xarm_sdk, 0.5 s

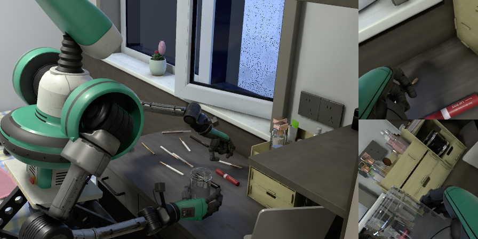R 399 -171 80, 80 60 1, 60 -80 0, 81, tips 15 -1 124, 21 94 126, 4 95 125, -12 95 122, -28 97 106. L 613 -17 59, -1 -26 -97, -100 0 1, 20, tips 17 -23 106, 17 -72 107, 6 -43 74, -10 -41 66, -21 -39 60. Base. Camera -364 -1079 781, 55 75 -37, 82 -58 3
right.set_servo_cartesian([399.2, -170.7, 80.2, -28.2, -89.5, -115.0])
right.set_gripper_position(713)
right.move_thumb(15.2, -0.9, 124.3)
right.move_index(20.9, 94.0, 125.5)
right.move_middle(4.1, 95.3, 125.2)
right.move_ring(-12.4, 95.3, 121.6)
right.move_little(-28.1, 97.3, 105.6)
left.set_servo_cartesian([613.1, -16.8, 59.1, 179.2, -15.1, -90.1])
left.set_gripper_position(175)
left.move_thumb(16.7, -22.8, 106.1)
left.move_index(16.8, -71.5, 107.2)
left.move_middle(5.9, -43.4, 74.3)
left.move_ring(-9.6, -40.5, 66.3)
left.move_little(-21.4, -38.9, 59.9)
base.move(0.0, 0.0, 0.0)

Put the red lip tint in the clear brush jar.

right.set_servo_cartesian([410.5, -163.6, 79.2, -50.7, -89.7, -92.5])
right.set_gripper_position(545)
right.move_thumb(15.2, 9.5, 124.3)
right.move_index(20.9, 84.5, 125.5)
right.move_middle(4.1, 85.6, 125.2)
right.move_ring(-12.3, 85.6, 121.6)
right.move_little(-27.0, 83.8, 109.4)
left.set_servo_cartesian([611.4, -18.4, 14.4, 179.4, -15.2, -90.1])
left.move_thumb(16.7, -22.6, 106.2)
left.move_index(16.8, -71.7, 107.2)
left.move_middle(5.9, -43.5, 74.9)
left.move_ring(-9.7, -40.6, 66.6)
left.move_little(-20.9, -38.9, 60.3)
base.move(-0.2, -0.2, 0.0)
